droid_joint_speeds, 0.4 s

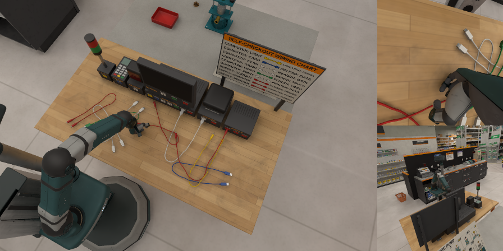R joints -86 33 100 35 -139, 129 558 870, 43 58 -70, -55 -45 -71, 12, tips 17 26 107, 19 64 106, 6 44 71. Torso joints 570. Base. Camera 531 265 2088, -15 31 -94, 90 43 0

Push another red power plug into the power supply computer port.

[0.00, 0.00, 0.00, 0.01, 0.00, 0.84, 0.000, 0.000, 0.000, -0.007, 0.004, 0.002, 0.000, -0.001, 0.003, 0.000, 0.000, 0.000, 0.000]
